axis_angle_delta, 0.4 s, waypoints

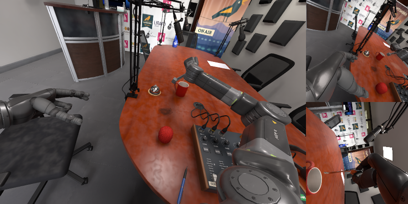R 537 -700 224, 12 -84 -53, 82 -21 53, 0, tips 16 39 123, 17 53 124, 6 45 62, -10 43 56, -22 42 51. L 483 -61 229, -34 -83 -44, -93 36 4, 96, tips 15 11 123, 24 -104 125, 6 -104 125, -10 -40 66, -21 -39 60. Camera 176 -58 482, 55 -54 -64, -61 -78 13

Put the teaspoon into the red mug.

right position: 0.1 -0.6 -4.9; thumb: 0.2 0.9 -0.3; index: 0.1 -0.8 -0.3; middle: 0.0 0.0 0.0; ring: 0.0 0.0 -0.1; little: 0.0 0.0 0.0
left position: 0.0 0.0 0.0; thumb: 0.0 0.1 0.0; index: 0.0 0.0 0.0; middle: 0.0 0.0 0.0; ring: 0.0 0.0 0.0; little: 0.0 0.0 0.0
